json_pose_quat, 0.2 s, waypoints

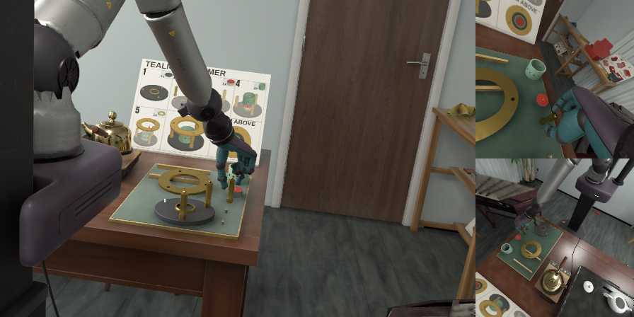R 647 -185 842, 4 -3 -100, 81 -59 5, 17, tips 15 25 124, 15 69 125, 6 43 75, -10 40 66, -22 39 59. Camera -585 -377 1271, 95 14 -28, 18 -98 11
{"arm": {"position": [0.647, -0.185, 0.842], "rotation": [0.022, 0.891, 0.454, 0.010], "gripper": 0.017, "thumb": [0.015, 0.025, 0.124], "index": [0.015, 0.069, 0.125], "middle": [0.006, 0.043, 0.075], "ring": [-0.010, 0.040, 0.066], "little": [-0.022, 0.039, 0.059]}}

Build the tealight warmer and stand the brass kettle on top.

{"arm": {"position": [0.647, -0.185, 0.843], "gripper": 0.010, "thumb": [0.015, 0.029, 0.124], "index": [0.014, 0.064, 0.125], "little": [-0.021, 0.039, 0.059]}}
